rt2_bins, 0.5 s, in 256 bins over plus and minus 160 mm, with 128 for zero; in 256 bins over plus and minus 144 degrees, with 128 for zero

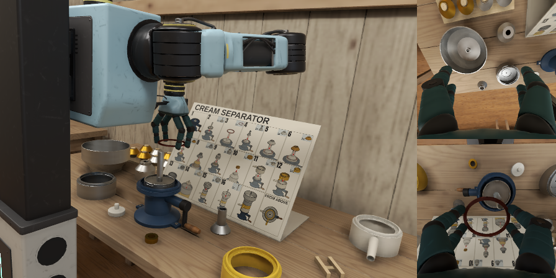R 279 -28 251, 1 -1 -100, 0 100 -1, 70, tips 19 -43 131, 19 43 131, -19 44 131, -19 -44 131. L 381 385 302, 0 0 -100, -15 -99 0, 112, tips 19 66 131, 19 -66 131, -19 -66 131, -19 66 131. Base. Camera -367 -657 473, 77 59 -22, 62 -78 9

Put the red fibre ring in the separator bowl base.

0 125 138 76 128 128 128 130 128 128 128 128 128 128 128 128 128 128 128 128 128 128 128 128 128 128 0 128 128 128 128 128 128 128 128 128 128 128 128 128 128 128
